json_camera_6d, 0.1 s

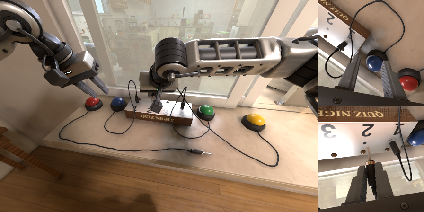R -24 -50 414, -22 21 95, -97 3 -23, 15. L -204 -48 363, 24 50 83, -95 31 8, 34. Base. Head -3 40. Camera 372, 0 -77 -64
{"right": {"position": [-0.024, -0.050, 0.414], "rotation": [0.077, 0.977, -0.199, -0.972, 0.028, -0.235], "gripper": 0.015}, "left": {"position": [-0.204, -0.048, 0.363], "rotation": [0.217, 0.808, -0.548, -0.947, 0.310, 0.082], "gripper": 0.034}, "base": [0.000, 0.000, 0.000], "head": [-0.053, 0.699]}

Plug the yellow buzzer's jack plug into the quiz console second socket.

{"right": {"position": [-0.025, -0.046, 0.433], "rotation": [0.203, 0.974, -0.103, -0.952, 0.172, -0.253], "gripper": 0.000}, "left": {"position": [-0.204, -0.048, 0.363], "rotation": [0.217, 0.808, -0.548, -0.947, 0.310, 0.082], "gripper": 0.034}, "base": [0.000, 0.000, 0.000], "head": [-0.053, 0.699]}
